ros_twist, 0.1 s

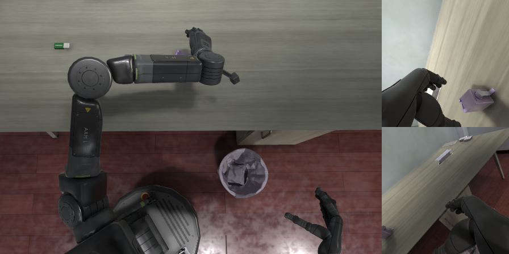R 559 -91 1008, -9 86 -50, 99 1 -17, 96, tips 15 -12 123, 21 106 124, 4 106 125, -13 107 122, -28 104 102. L 560 487 920, -30 41 -86, -75 -66 -5, 83, tips 15 2 125, 21 -96 127, 4 -96 125, -12 -97 122, -28 -97 106. Camera 327 126 1782, 11 16 -98, 84 -54 0

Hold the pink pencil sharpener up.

right_twist: {linear: {x: 0.002, y: -0.003, z: -0.002}, angular: {x: 0.00, y: 0.00, z: 0.00}}
right_gripper: {position: 0.096}
right_thumb: {thumb_x: 0.000, thumb_y: 0.000, thumb_z: 0.000}
right_index: {index_x: 0.000, index_y: 0.000, index_z: 0.000}
right_middle: {middle_x: 0.000, middle_y: 0.000, middle_z: 0.000}
right_ring: {ring_x: 0.000, ring_y: 0.000, ring_z: 0.000}
right_little: {little_x: 0.000, little_y: 0.000, little_z: 0.000}
left_twist: {linear: {x: 0.063, y: -0.064, z: -0.080}, angular: {x: 0.27, y: 0.37, z: -0.01}}
left_gripper: {position: 0.057}
left_thumb: {thumb_x: 0.011, thumb_y: -0.088, thumb_z: -0.008}
left_index: {index_x: 0.002, index_y: 0.047, index_z: 0.008}
left_middle: {middle_x: 0.000, middle_y: 0.031, middle_z: 0.000}
left_ring: {ring_x: 0.000, ring_y: 0.000, ring_z: 0.000}
left_little: {little_x: 0.000, little_y: 0.000, little_z: 0.000}
